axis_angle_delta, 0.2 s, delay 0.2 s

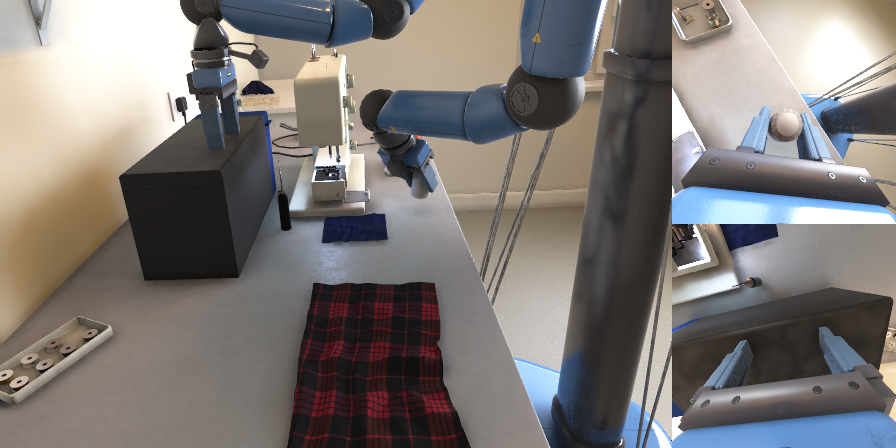R 606 1 218, 0 0 -100, 0 100 0, 94. L 239 -138 64, -37 -47 -80, -78 62 0, 39. Camera 312 901 449, 10 -90 -42, -99 -8 -6

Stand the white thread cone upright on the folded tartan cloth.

right position: 0.0 0.0 0.0
left position: 2.2 9.4 0.7; rotation: -0.01 0.01 1.00 12.2; gripper: 3.7
